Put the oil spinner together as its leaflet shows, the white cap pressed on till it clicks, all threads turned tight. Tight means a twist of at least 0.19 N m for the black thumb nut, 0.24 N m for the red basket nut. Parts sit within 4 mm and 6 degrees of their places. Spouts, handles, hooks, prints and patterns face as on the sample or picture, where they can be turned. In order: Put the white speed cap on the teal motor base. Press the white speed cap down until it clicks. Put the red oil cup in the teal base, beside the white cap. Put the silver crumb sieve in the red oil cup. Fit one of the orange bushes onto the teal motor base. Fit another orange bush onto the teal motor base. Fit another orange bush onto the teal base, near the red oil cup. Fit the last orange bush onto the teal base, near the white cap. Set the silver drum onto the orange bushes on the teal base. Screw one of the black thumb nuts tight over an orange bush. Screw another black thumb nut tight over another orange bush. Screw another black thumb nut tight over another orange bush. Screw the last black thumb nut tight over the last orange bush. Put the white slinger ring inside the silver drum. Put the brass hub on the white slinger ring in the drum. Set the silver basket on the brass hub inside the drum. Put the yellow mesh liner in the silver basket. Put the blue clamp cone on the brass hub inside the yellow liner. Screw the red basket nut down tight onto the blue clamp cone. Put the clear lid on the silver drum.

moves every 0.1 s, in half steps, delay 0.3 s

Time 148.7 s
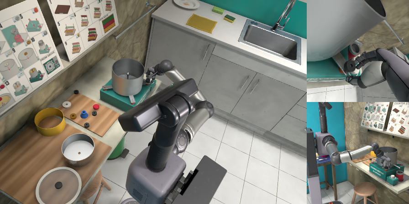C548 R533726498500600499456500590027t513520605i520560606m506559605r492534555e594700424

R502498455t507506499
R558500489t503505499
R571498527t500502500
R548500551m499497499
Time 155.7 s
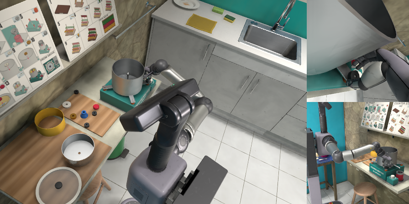C548 R525727496500600500456500590029t510517605i520558605m505559605r492534555e592696427

R498500540m500496499
R441498507
R427498469
R452496446t501501500
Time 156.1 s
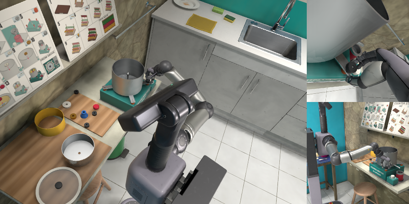C548 R532727497500600500456500590028t513520605i520561605m505560606r492534555e594700424

R502498455e521536478
R556500490t503504499e525550471
R564500517
R527500521t500501500
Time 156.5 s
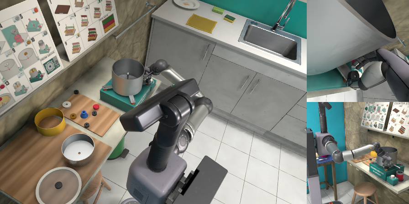C548 R525727496500600500456500590030t510516605i520558605m505559605r492534555e592696427

R493502513m499495499
R477498503t499499501
Rt500499500i500497500
hold
